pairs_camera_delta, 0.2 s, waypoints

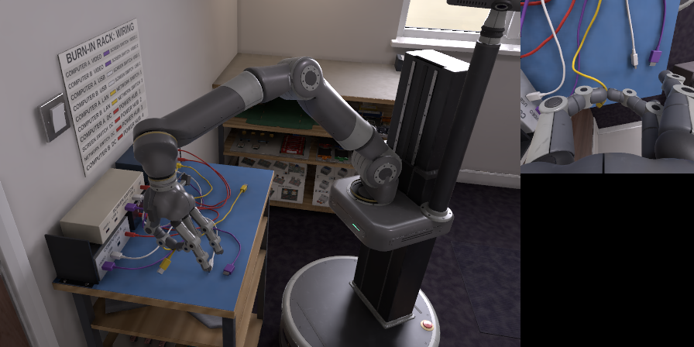R -200 177 997, 6 87 49, 93 13 -35, 0, tips 0 -12 159, 30 95 176, 0 8 162, -30 95 176. Base. Camera 756, 3 -85 -52

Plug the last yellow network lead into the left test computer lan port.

position x=+0 y=+1 z=+1 grip=+1 thumb thumb_x=+0 thumb_y=+6 thumb_z=-4 index index_x=+0 index_y=+0 index_z=+0 middle middle_x=+0 middle_y=-11 middle_z=-7 | base forward=+0 left=+0 turn_left=+0.0
